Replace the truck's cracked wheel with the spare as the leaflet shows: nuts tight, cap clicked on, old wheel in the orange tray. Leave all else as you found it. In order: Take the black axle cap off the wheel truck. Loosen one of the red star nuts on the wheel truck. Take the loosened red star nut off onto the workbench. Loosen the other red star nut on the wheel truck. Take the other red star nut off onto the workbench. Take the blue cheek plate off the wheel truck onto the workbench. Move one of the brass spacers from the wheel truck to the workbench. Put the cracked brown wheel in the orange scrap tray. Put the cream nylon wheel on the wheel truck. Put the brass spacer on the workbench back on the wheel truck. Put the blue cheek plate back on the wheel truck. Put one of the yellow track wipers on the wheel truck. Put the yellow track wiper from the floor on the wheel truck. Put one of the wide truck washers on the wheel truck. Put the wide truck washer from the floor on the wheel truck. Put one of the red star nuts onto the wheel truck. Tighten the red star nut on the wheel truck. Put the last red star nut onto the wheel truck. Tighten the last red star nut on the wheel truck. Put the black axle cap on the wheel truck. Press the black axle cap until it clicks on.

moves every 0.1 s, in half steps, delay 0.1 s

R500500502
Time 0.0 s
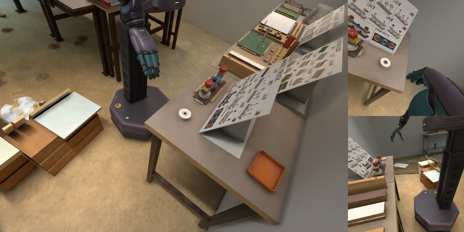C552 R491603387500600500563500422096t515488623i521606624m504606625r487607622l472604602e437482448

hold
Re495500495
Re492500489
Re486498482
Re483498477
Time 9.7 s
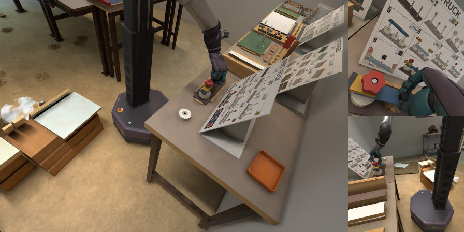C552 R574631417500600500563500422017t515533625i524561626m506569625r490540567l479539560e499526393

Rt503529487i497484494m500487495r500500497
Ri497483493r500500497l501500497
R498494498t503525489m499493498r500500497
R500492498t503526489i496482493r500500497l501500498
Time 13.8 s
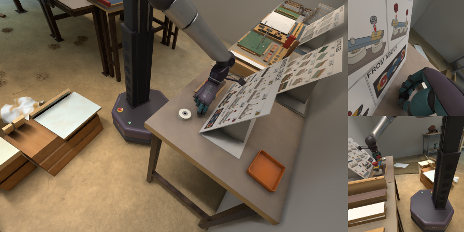C552 R558646374500600500449500414009t515537623i525560626m506563624r490543556l478541551e498543396

R500500502
hold
hold
Rt503514496i498489496m500497499
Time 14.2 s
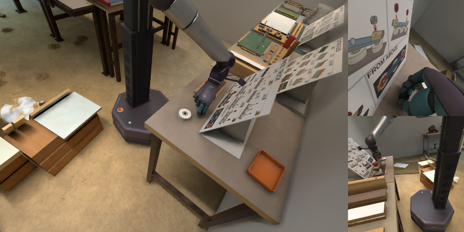C552 R558646374500600500449500414010t516536624i524560626m506562623r490543556l478541551e498543396

R500498502t501505499i499496499m500499500
Rt500499500i500501500m500501500
R500496500t500497500i500503500m500503500
R498490500t500495500i500505500m500505500
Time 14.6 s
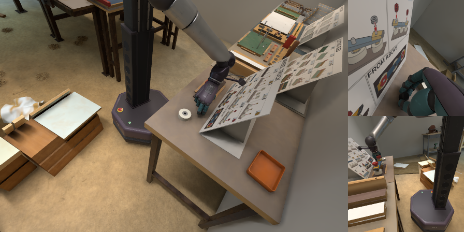C552 R558646375500600500449500414012t515535624i524561626m506563624r490543556l478541551e498543396

R498482500t500481499i500518499m500519501r500498503l500499504
R498472502t500479499i499519499m500520501r500498506l500499503e488492496
R500462502500506500500t500485500i499513500m500511501r500500505l501498505
R501446506500528500500m500501500r500500503l500500503
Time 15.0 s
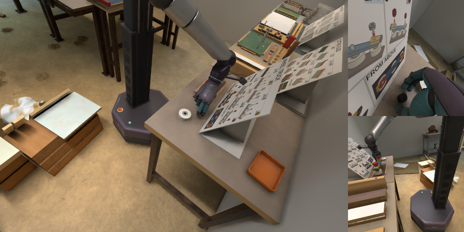C552 R558643374500600500449500414044t515519624i524577625m506580625r490541559l478541553e497542395

R504430513500558500500r500500502l500500503
R513414532500588500500m500499500r500500502l500500503
R523408552500610500500r500500502l500500502e562486505
R533412576502622502500r500500502l501500501e590456505
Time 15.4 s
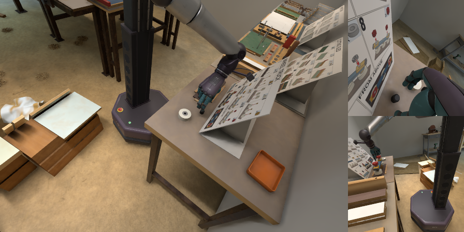C552 R559633376501600500427500431053t515513624i523581626m506581625r490541563l478540558e499540395

R543420593502626502500l501500501e602428507
R551432608502626502500r500499501e602420511
R556444617500624500500r500499501l500499501e575440513
R557456623500624500500
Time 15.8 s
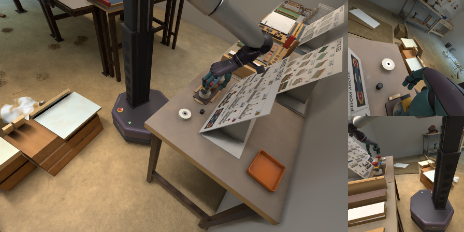C552 R566619390500600500400500496054t515513624i523581626m506581625r490541565l479540559e514531396

R557468625502624500500
R555480623502624500500
R553488621502626500500
R548498612502628498500
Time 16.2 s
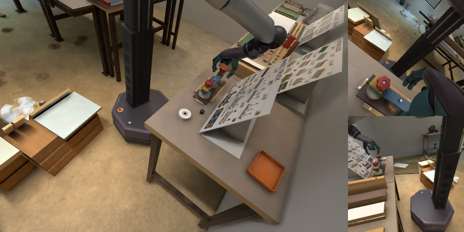C552 R576613411500600499422501563054t515513624i523581626m506581625r490540566l478539560e518529397

R544504599502630498500
R533512578502624498500
R526514558504614499500e421526488
R515514537503592496500e426522491
